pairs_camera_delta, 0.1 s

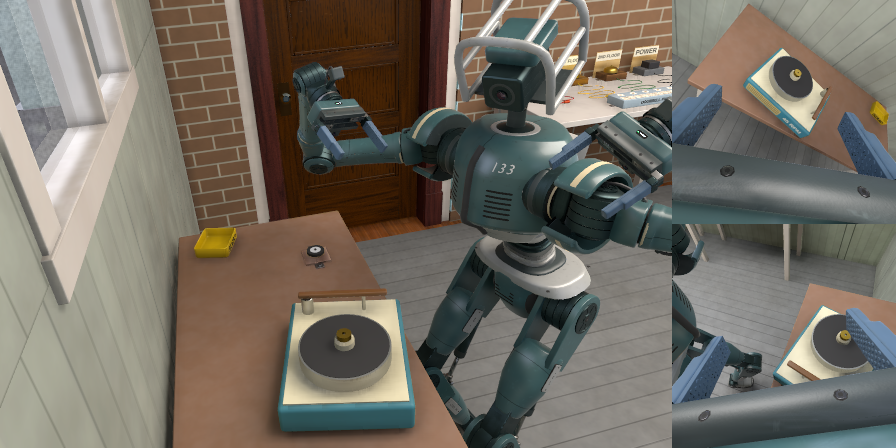R 50 -153 1050, 51 78 -37, -76 20 -62, 110. L 388 -62 816, -80 59 13, -41 -69 60, 110. Base. Camera 818, -6 -87 -50

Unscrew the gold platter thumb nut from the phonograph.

L: position x=-2 y=+0 z=-1 rotation rx=-0.9 ry=+1.1 rz=+0.2 | base forward=+0 left=+0 turn_left=+0.0
